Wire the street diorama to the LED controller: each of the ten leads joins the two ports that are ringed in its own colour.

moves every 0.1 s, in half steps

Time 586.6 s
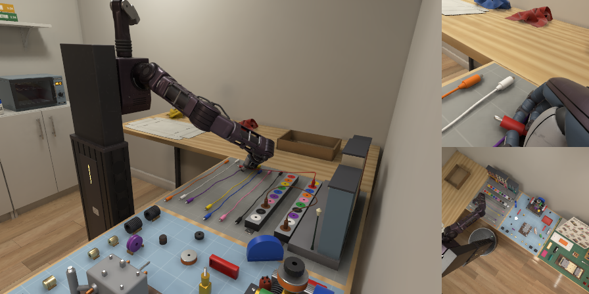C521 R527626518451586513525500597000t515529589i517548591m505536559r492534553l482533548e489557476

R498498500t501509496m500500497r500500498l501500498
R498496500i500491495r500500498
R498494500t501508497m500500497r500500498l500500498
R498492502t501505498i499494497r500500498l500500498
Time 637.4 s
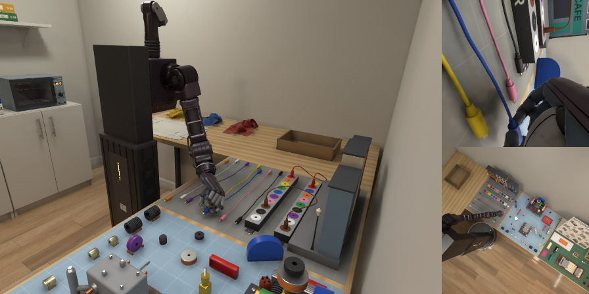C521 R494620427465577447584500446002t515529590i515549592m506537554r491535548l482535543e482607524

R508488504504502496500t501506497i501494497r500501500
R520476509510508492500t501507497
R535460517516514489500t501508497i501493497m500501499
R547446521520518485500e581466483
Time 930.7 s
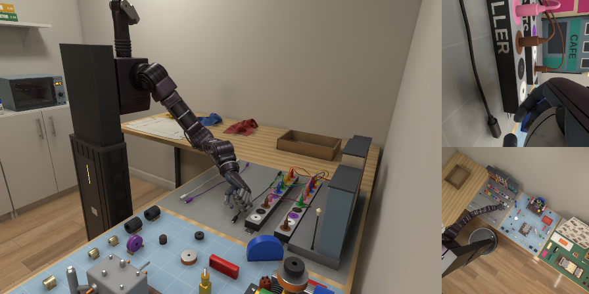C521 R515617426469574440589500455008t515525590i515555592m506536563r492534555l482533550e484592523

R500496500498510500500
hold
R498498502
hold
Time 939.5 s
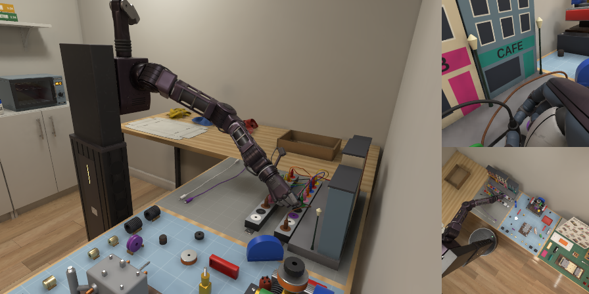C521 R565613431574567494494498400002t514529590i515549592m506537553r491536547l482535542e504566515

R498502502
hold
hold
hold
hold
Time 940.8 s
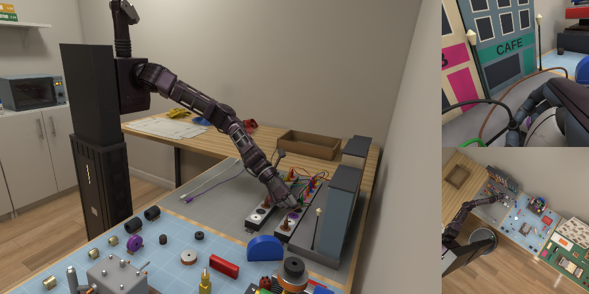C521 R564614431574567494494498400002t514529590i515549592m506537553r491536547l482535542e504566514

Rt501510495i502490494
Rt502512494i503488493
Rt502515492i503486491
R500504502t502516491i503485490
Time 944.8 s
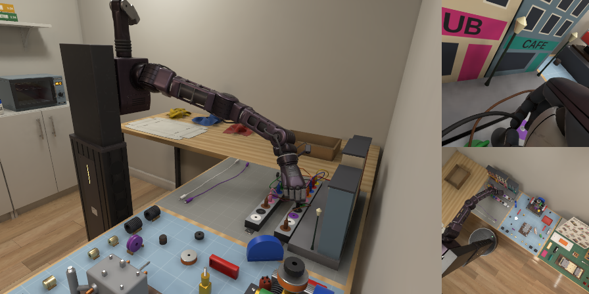C521 R564611431518598501505500400000t515530590i516546592m506537562r491533556l482532550e506553500

Rt500501499i500498498
R498500502t500505498i501494497m500500498r500501498l500501499
R496502500t501507496i502491495m500500497r500500497l501500498
R494506500t501508496
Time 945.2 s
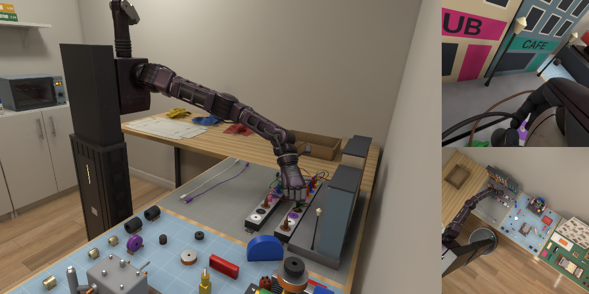C521 R564611431518598501505500400000t515530590i516545592m506537561r491534554l482533549e505553500

R496514500m500500497r500500498l501500498
R498522502r500500498l500500498
R498526502m500500497r500500498l500500498
R500524504r500500498l500500498
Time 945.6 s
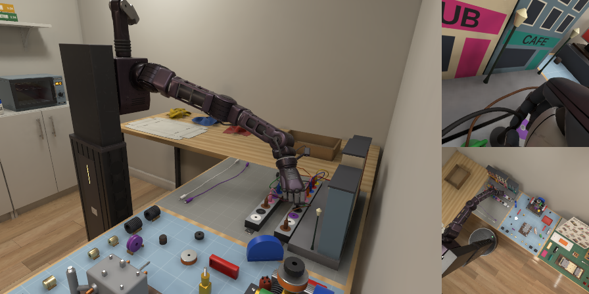C521 R563613430518598500505500400000t515529590i516545591m506537557r492534552l482533546e504555497

R500522506
Rm500500498r500500498l500501498
hold
hold
R500510504t500505499i500496498
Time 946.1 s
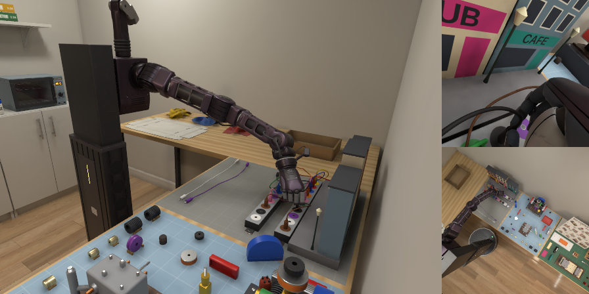C521 R563614430518598500504499400000t515529589i516545591m506537555r492533549l482533544e503555496

R498502504t500501500i500499500m500500501r500500501l500499501
R498496504t500498500i500502500
R496488504t500495500i500504500l500500501
R484478503498498500500t500495501i500505500
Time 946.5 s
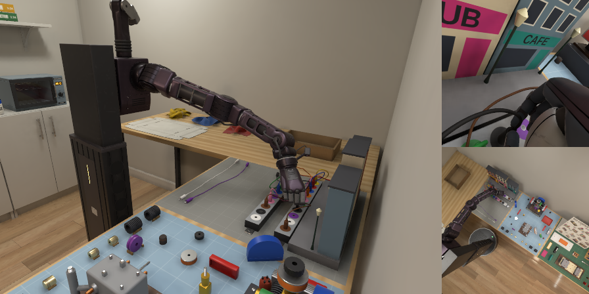C521 R563613430517598501505500400002t514527589i516546591m506537556r492533550l482533545e505554499

R470466503500496502500t500497500i499507500m500500502r500500501l500500501e519468543
R466444503500490506500t500500501i499505501m500500504r500500503e523448537
R468424505500484508500i499504501m500500505l500500501e521440535
R462418515498480510500r500501503l500500501e519438547
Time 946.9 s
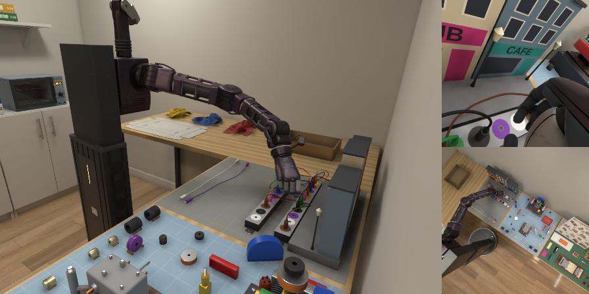C521 R557602431514599502511500401008t514525590i515553591m506537559r492533552l482533546e510544508

R451428526498476510500m499500503r500500503l501500501
R441446544498474510500r500500502l501500501
R430462556498474508500l500500501
R428474564498474508500l500500501
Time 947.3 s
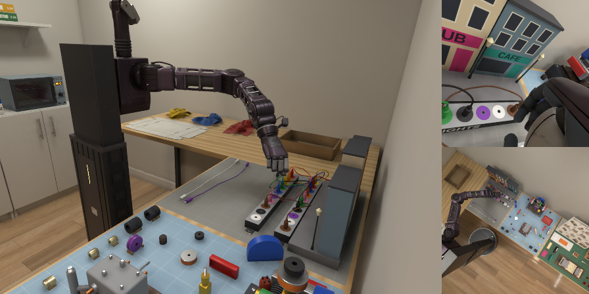C521 R545590439508600502529500404008t514525590i515554592m505537562r492533555l482533547e512531522

R430482562498476508500l500500501
R446490548498482506500l500500501
R465494531498490504500l500500501
R482498515500494504500l500500502
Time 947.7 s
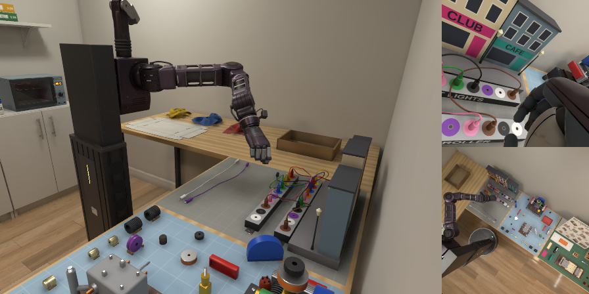C521 R535587449505600501541499409008t514525590i515554592m505537562r492534555l482533548e512527533

hold
hold
hold
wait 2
R498500500
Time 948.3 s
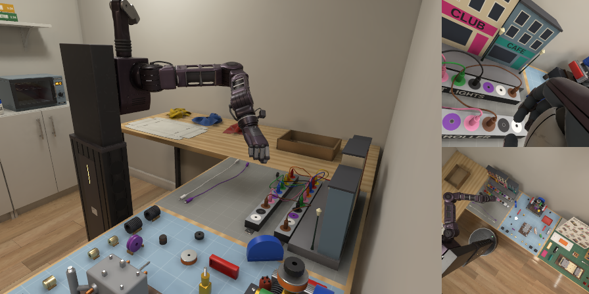C521 R534587450503600502542500409008t514525590i515554592m505537562r492534555l482533550e512527533

R500502500
hold
hold
hold
R500496500
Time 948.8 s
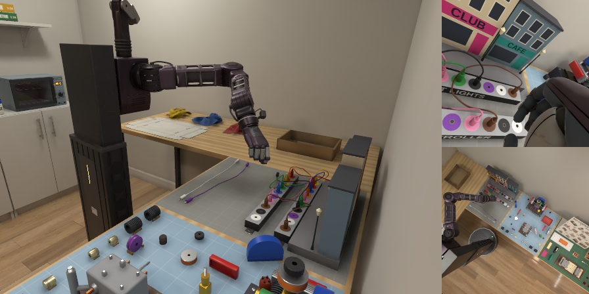C521 R534588450503600502542500409008t514525590i515554592m505537562r492534555l482533550e512527533

R510490498496498494500
R528480497492494486500
R548468496487490478500
R566452494483486467500
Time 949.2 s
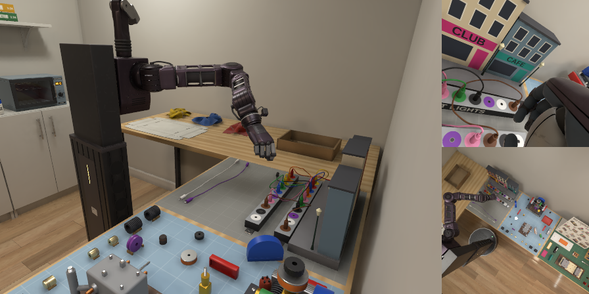C521 R540584448512599497545492411008t514525590i515554592m505537562r492534555l482533550e512528534

R580438497477484459500
R586424501473482455500e500522510
R586414507471480453500e500520510
R582406515472480451500e500520510
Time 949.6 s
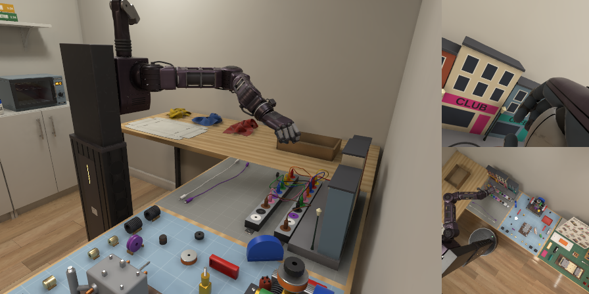C521 R559568448542589483549462422008t514525590i515554592m505537562r492534555l482533550e512531536

R573406520472480451500
R559412524473484455500e498522510
R547424525477486461500e498510508
R533438523483490469500e498514506
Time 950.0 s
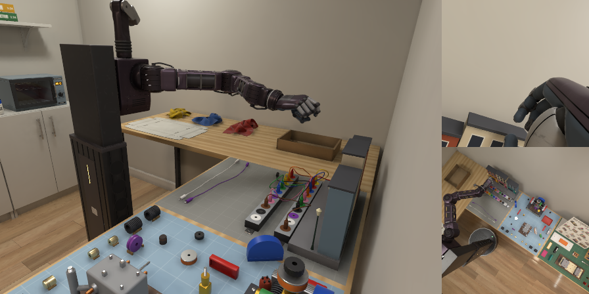C521 R572551451567570476543436436008t514525590i515554592m505537562r492534555l482533550e511535539

R519456517487492478500e498516504
R510476510492496488500
hold
hold
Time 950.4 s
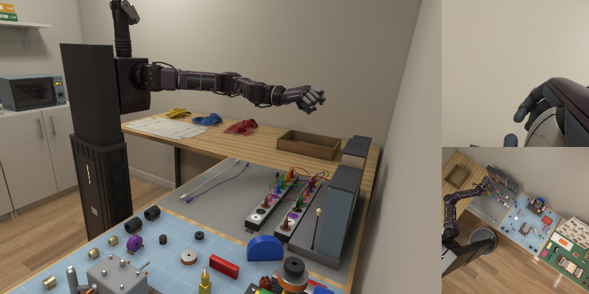C521 R577543454577558474537426443008t514525590i515554592m505537562r492534555l482533550e511537540

R496498500
hold
hold
R496498500
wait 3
R498496500
R500494502500498498500
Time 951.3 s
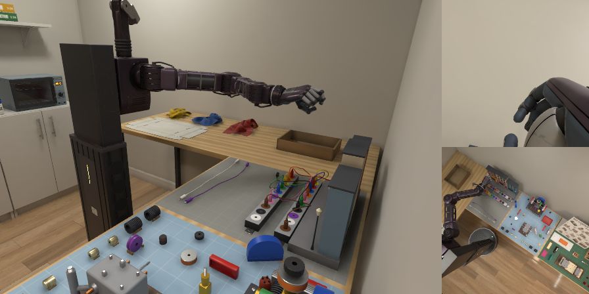C521 R577543454577558474537426443008t514525590i515554592m505537562r492534555l482533550e511536539

R502492506498496496500e500518494
R504490510496494494500e498534496
R508488514496494492500e496544496
R511488518496490492500e494552492
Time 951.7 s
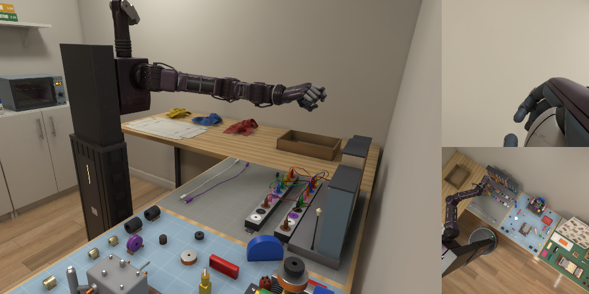C521 R579541456581554476536423447008t514525590i515554592m505537562r492534555l482533550e510542539

R515488526496486492500e490560490
R517492535496482492500e487570484
R519498545498478492500e483576479
R520508553500474494500e477580473
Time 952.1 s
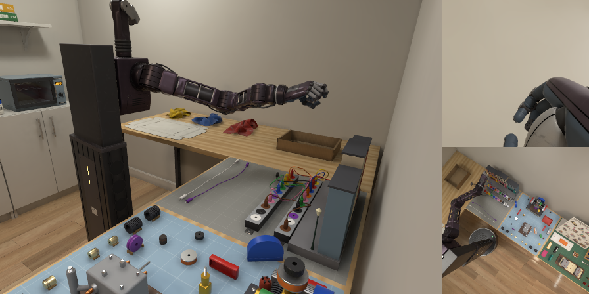C521 R583540464586549487538420453008t514525590i515554592m505537562r492534555l482533550e508556536

R522518563500470498500e471584465
R520532569502468502500e465584457
R516550571506468508500e460580451
R510566572510466514500e454576445
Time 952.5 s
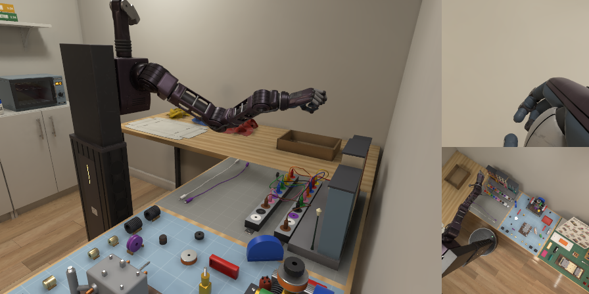C521 R588549480584553508552424461008t514525590i515554592m505537562r492534555l482533550e500574528

R504582570511466520500e450570436
R494596564513468526500e446562430
R482610557515472532500e440554426
R472618549515476538500e440546426
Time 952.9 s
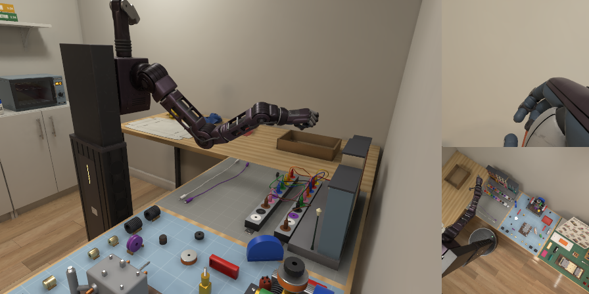C521 R585571494568567531574440468008t514525590i515554592m505537562r492534555l482533550e489587515

R463620537515480540500e442534426
R455618525515486542500e442524426
R448614512515490542500e444516430
R444606504513494540500e450510436
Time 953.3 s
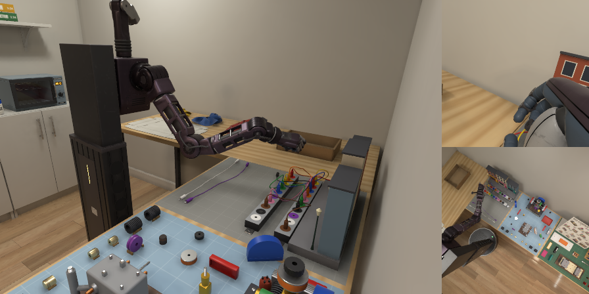C521 R575596498542579544590469470008t514525590i515554592m505537562r492534555l482533550e476593500

R444594496511498538500e454504443
R446582492509500536500e462498449
R452564490507502528500e469494459
R458552491505504524500e473494467
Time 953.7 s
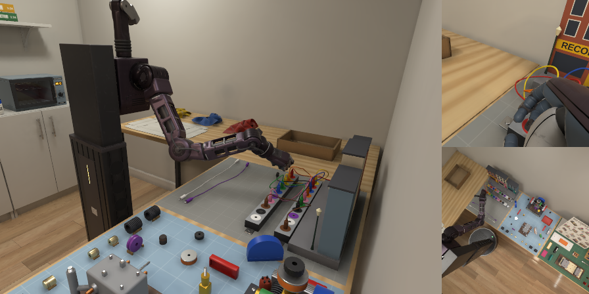C521 R565611497524584549595491469008t514525590i515554592m505537562r492534555l482533550e467594490

R470536491503504518500e483494477
R482522495502502510500e492496486
R492508500500500504500
hold
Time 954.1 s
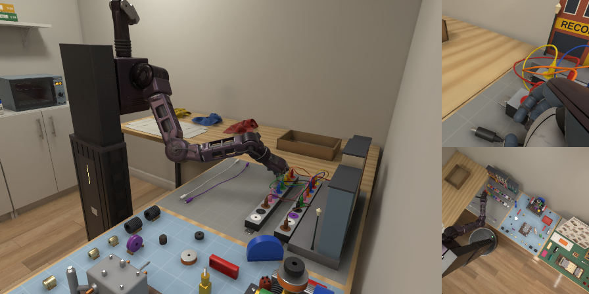C521 R560617496518585550594500467008t514525590i515554592m505537562r492534555l482533550e464593487

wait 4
R502500502
hold
hold
hold
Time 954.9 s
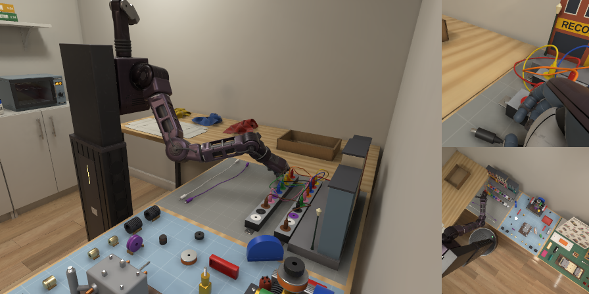C521 R561617496517585550594500467008t514525590i515554592m505537562r492534555l482533550e465593487

R500504510
R503510518
R507520528500498500500
R507528532
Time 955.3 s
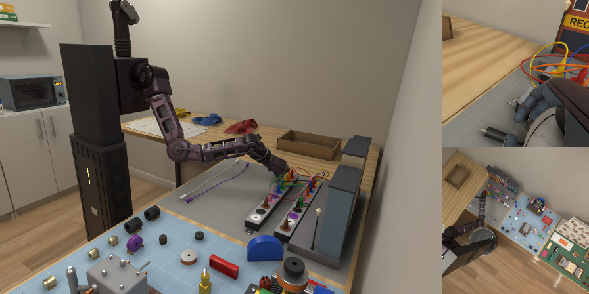C521 R562620500517585550595500468008t514525590i515554592m505537562r492534555l482533550e465594489

R503530524
R498526514
R492518508
R492516504
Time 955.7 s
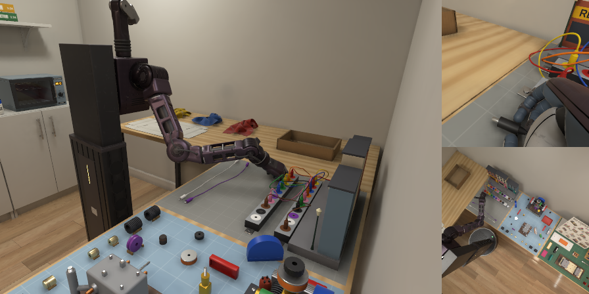C521 R561625503518585550595499468008t514525590i515554592m505537562r492534555l482533550e465596491

hold
Ri499501500
hold
hold
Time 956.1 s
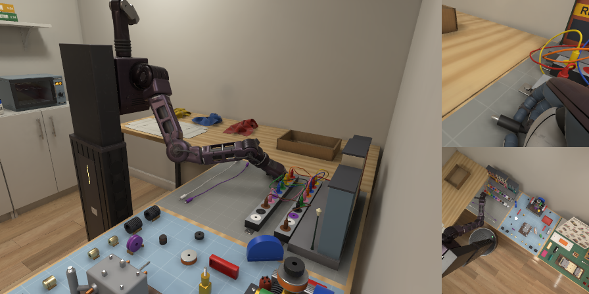C521 R561626503517585550595499468008t514525590i515553591m505537562r492534555l482533550e464596491

R500500500t500504500i500495500
hold
hold
Rt500502500i501495500
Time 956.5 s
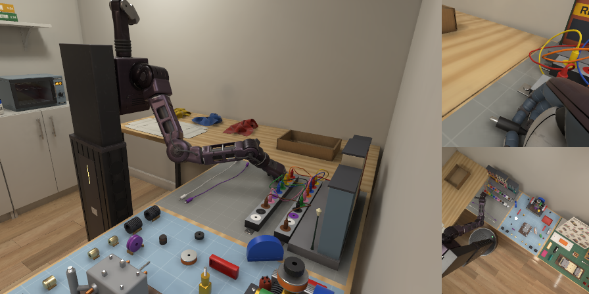C521 R561626502517585550595500468003t515528590i515550592m505537562r492534555l482533550e464596491

Rt500501499i500497498
Rt501505497i502493496m500500498r500500498l501500498
Rt501510495i502490494m500500497
Rt500506498i501493497r500500497
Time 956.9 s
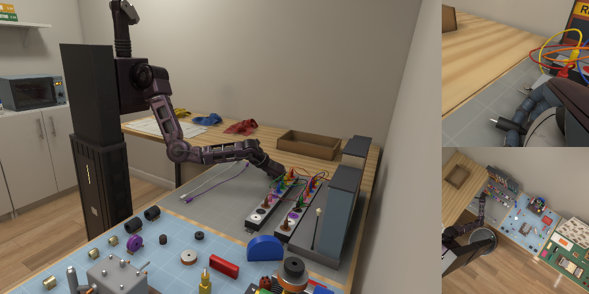C521 R561626502517585550595500468002t515528589i516548591m505537560r492534554l482533549e464596491

Rt500503499i500496499m500500497l501500498
R498496502r500500498
Rt501504499m500500497r500500498l500500498
R500496502i501495498r500500498l500500498
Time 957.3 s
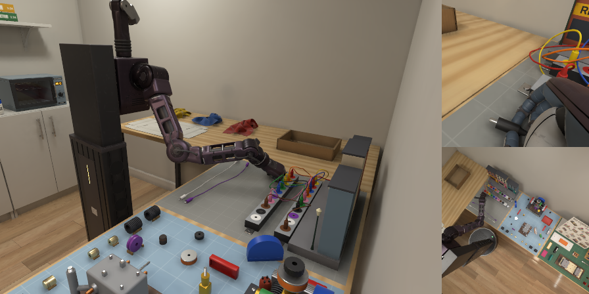C521 R561626502517585550595500468002t515528590i515548592m505537557r492533551l483533547e464596491

R500492502
R500486502t500505498m500500498r500501498l500501498
R498480502
R498474502
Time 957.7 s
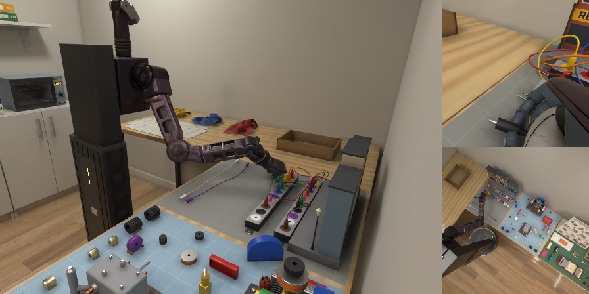C521 R561623503517585550595500468002t515528590i516548592m505537555r492534549l482534544e464596491

R498478500
Rm500501499r499501499l500501499
R500496502
hold
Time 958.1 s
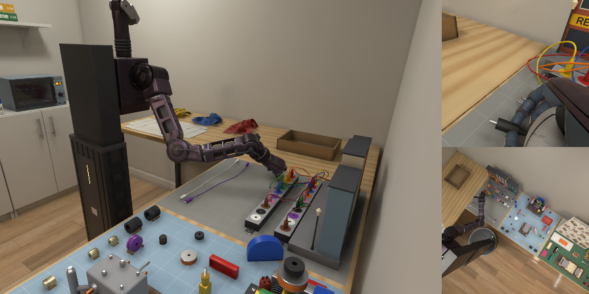C521 R561620502517585550595500468003t514528590i516548592m505538554r491535548l482535543e465595490

hold
hold
R496486492494498502500t501507497i501493496r500501500
R495468482486496504500t501508497i501492496r500501499
R493444468476496505500
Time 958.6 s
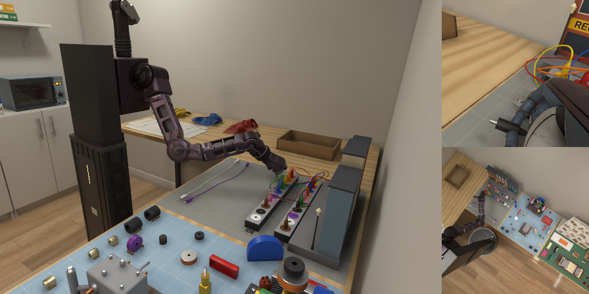C521 R561619501516586548595500469002t514528590i516548592m505538553r491535548l482535543e465594488

R491426456468496507500m500500499e518452443
R490418448464494509500e519426419
R490422446464494509500t501510496i502491495e515406408
R488428444464494509500t501511495i502489494e511396416
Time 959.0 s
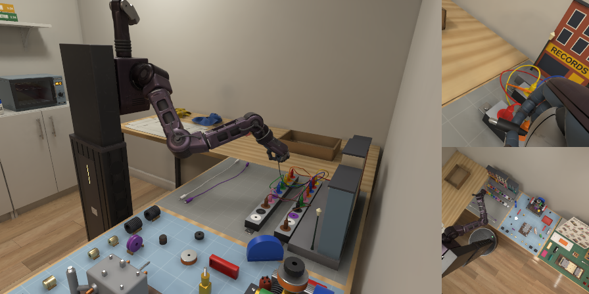C521 R558602489509597524596498473002t514528590i515547592m505538553r491536547l482535543e468580472

R488434442462494509500t501508497i501492496e508396430
R488446442464496507500e504414450
R488452440462496507500e501438468
R488458436462494507500
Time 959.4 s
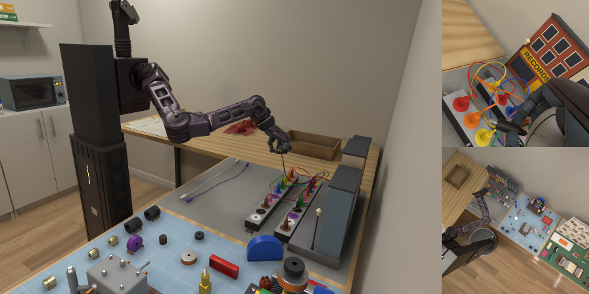C521 R556590475503600497597497477002t514528590i515547592m505538553r491536547l482535543e468561461

R488464434462494507500t502509496i502491495
R486466432462496507500t502508496i502492495
R484468431462496505500
R484474433462496505500t501509496
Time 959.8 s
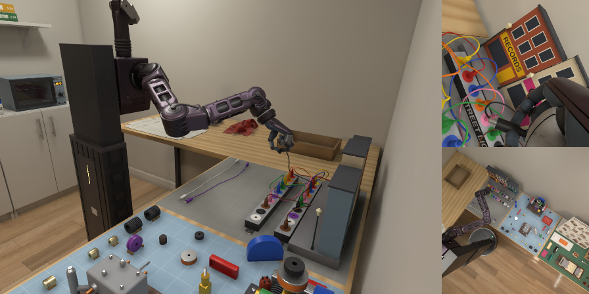C521 R553582459499595470598496482002t515528590i516547592m505538553r491536547l482535543e467556458

R482480435462496505500t501508497
R480490439462496503500e480502491
R478500443460496503500t501508496e476522497
R474516447460498503500e472540503
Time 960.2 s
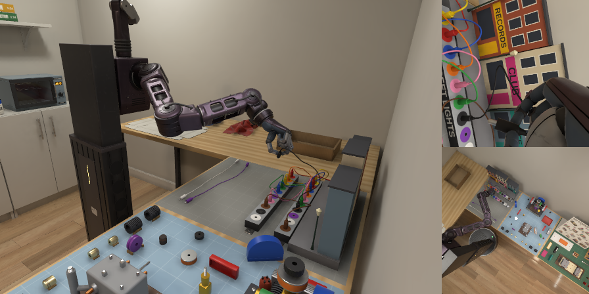C521 R548580444497583444599494487002t514528591i517547592m505538553r491536547l482535543e462557456

R473530453462498503500e468550507
R469544459462496501500e462558513
R465556463462496501500e455562517
R463566465462496501500e453558519
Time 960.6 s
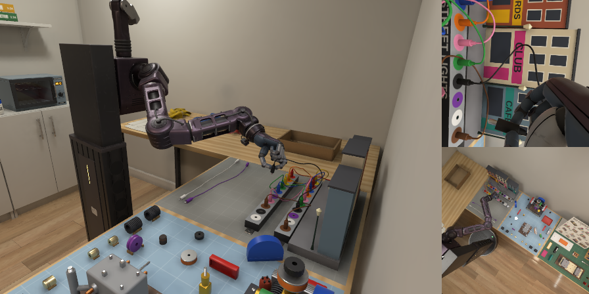C521 R543586435498567426599493490002t514528590i517547592m505538553r491536547l482535543e454568458

R465572467462498501500e457552521
R471570473468498501500
R479566479478498501500
R488556486488498500500
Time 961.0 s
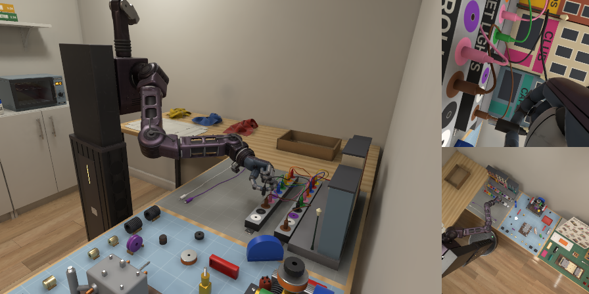C521 R536602427499546411599492494002t514528590i517547592m505538553r491536547l482535543e446577462

R494544492
R498530496
R498520500
R498510502
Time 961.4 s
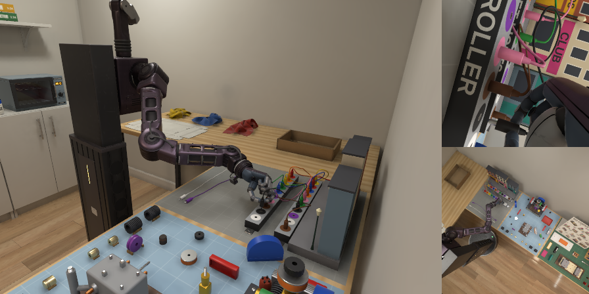C521 R535610425499544410599491495002t514528590i517547592m505538553r491536547l482535543e446580465

hold
R500498502
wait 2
R500500504
R502504504
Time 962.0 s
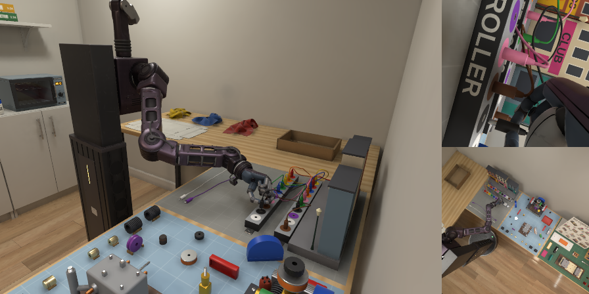C521 R535610425499544410599491495002t514528590i517547592m505538553r491536547l482535543e446581465

R500506504
R500504502
R500504502
R500506502
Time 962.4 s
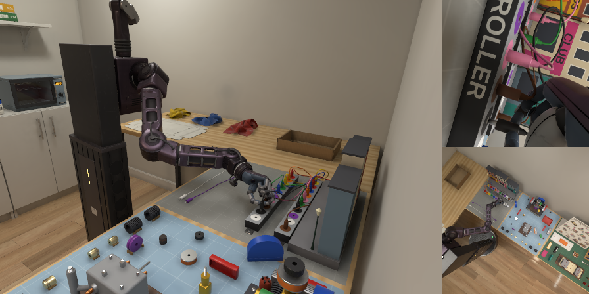C521 R535612426499544410599491495002t514528590i517547592m505538553r491536547l482535543e446581465

hold
R498506502
Rt502510496i501491495
Rt502512495i501489494
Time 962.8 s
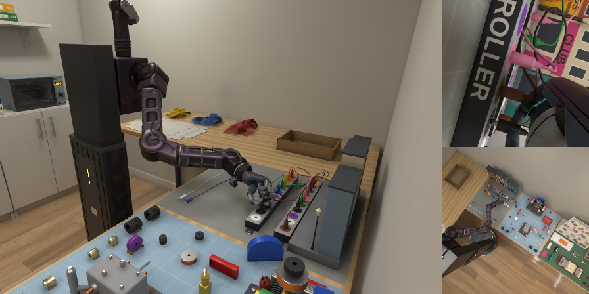C521 R535612426499544410599491495002t514529590i517547592m505538553r491536547l482535543e446582466

Rt502513493i501487492
Rt503515492i501486491
Rt504518490i502483489
R496506504t504518489i503483488
